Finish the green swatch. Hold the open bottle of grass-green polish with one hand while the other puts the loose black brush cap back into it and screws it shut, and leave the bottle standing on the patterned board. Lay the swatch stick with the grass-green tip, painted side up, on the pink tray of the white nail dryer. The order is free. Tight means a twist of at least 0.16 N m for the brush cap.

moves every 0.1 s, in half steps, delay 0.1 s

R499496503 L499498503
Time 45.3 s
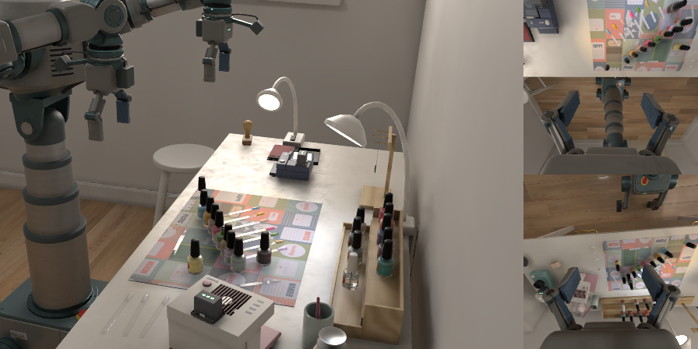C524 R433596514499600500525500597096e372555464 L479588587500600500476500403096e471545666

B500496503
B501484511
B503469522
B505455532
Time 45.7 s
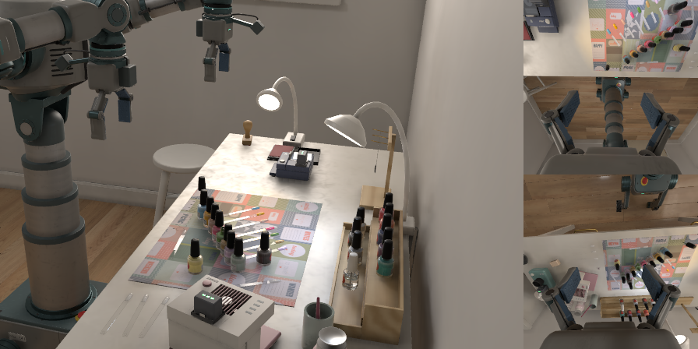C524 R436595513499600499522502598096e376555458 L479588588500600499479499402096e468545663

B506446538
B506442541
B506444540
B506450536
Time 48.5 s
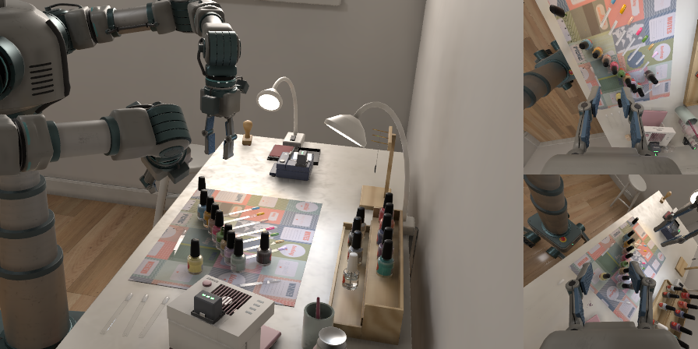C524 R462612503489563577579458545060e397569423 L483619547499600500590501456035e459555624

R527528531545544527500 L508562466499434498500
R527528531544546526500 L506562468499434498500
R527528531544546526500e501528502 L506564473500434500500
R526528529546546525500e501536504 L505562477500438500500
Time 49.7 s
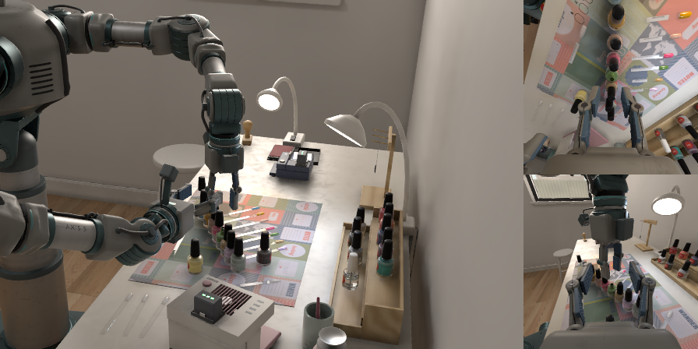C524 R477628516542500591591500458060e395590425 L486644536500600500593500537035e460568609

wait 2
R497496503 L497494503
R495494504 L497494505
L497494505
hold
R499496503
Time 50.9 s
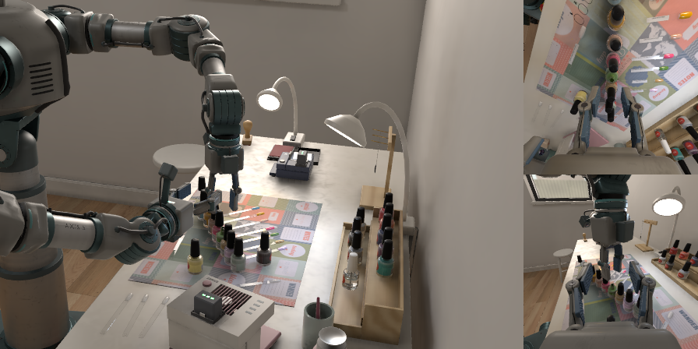C524 R476627516542500591591500458060e395590425 L486647536500600500593500537035e460571609

L499548503
L499542503
L497532503500498500500
L496518501
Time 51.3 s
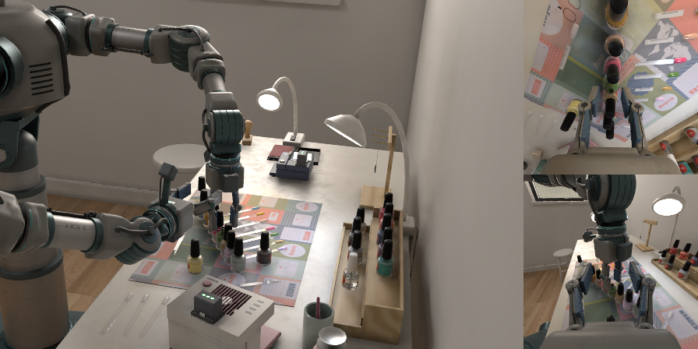C524 R476627516542500591591500458060e395590425 L487656537500600500593500537035e460576608

L498508501
hold
hold
L499496503499500498465
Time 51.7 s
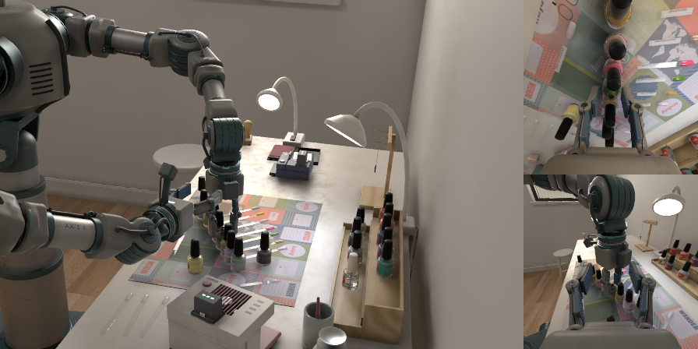C524 R476627516542500591591500458060e395590425 L486659536500600500593500537035e459578607

hold
hold
hold
hold
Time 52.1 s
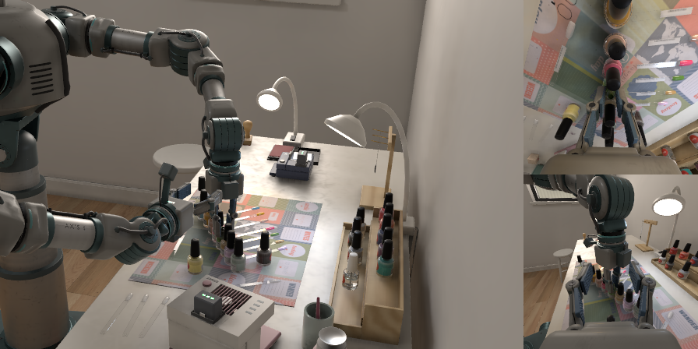C524 R476627516542500591591500458060e395590425 L487659536500600500593500537013e459577607

hold
hold
L497482503
L497462503
L499440503
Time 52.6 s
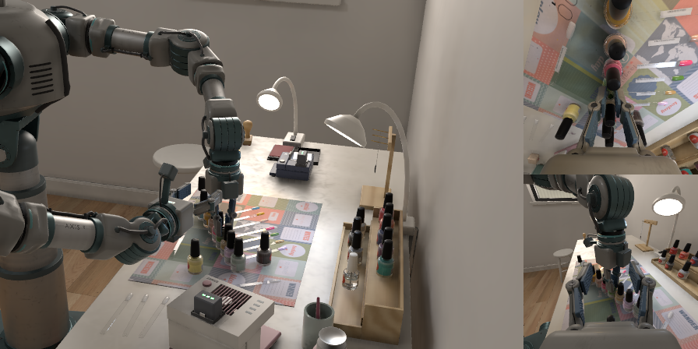C524 R476627516542500591591500458060e395590425 L486658537500600500593500537013e460577608

L496424501
R503496516 L497408503
R512496530 L497396503
R518494542 L497392505
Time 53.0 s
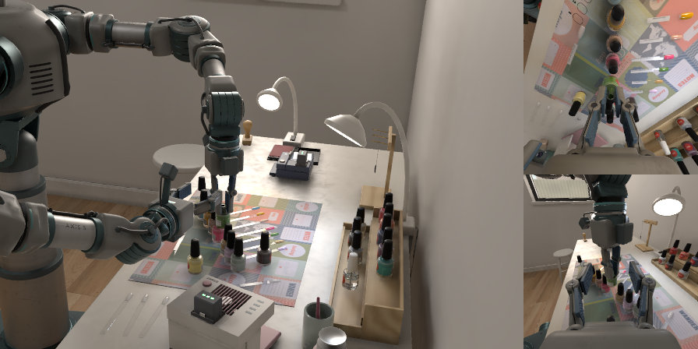C524 R477627517542500591591500458060e396590425 L486643537501600500593499538013e460568610

R521494550 L501396508501502502500
R522496554 L501420515
R524494555e542518524 L500446519
R524494555e542516526 L501472515
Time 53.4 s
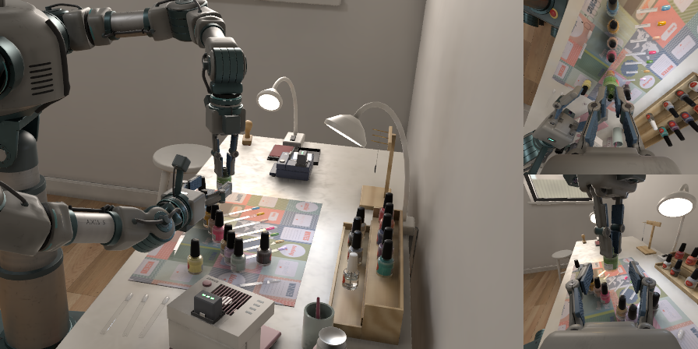C524 R482627529542500591591500458060e405595430 L487621538500600500593500537013e459556614

R522494554e538518526
R519496544e533518525
R514496535
R507494521
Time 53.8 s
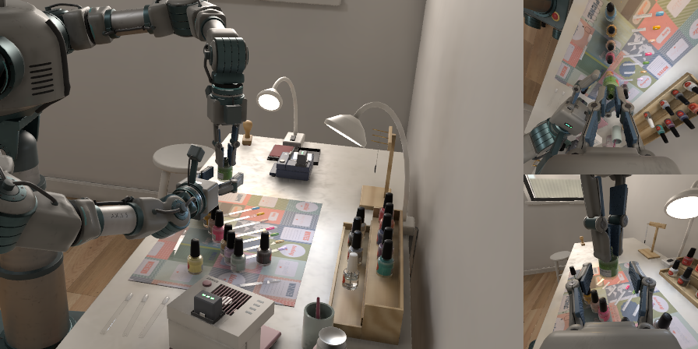C524 R487626539542500591591500458060e412599435 L487619539500600500593500537013e459556614

hold
hold
hold
hold
R495496504
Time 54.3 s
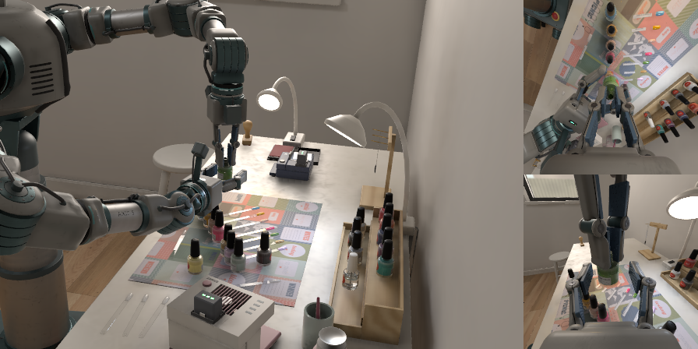C524 R488626541542500591591500458060e412599436 L487619539500600500593500537013e459556614

R491496505500500500460
R493498504500500500460
R497498503499500498460
R499498503497500499460
